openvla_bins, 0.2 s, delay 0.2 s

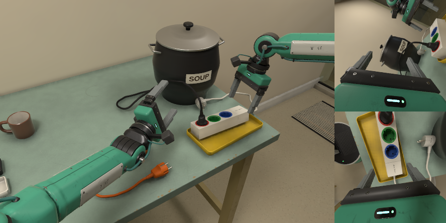R 259 -34 936, -25 83 51, -46 -56 69, 92. L 3 -37 783, 50 -67 56, 25 72 64, 100. Camera 655, 1 -78 -63

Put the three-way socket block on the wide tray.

130 115 118 128 128 128 213 128 128 128 128 128 128 231
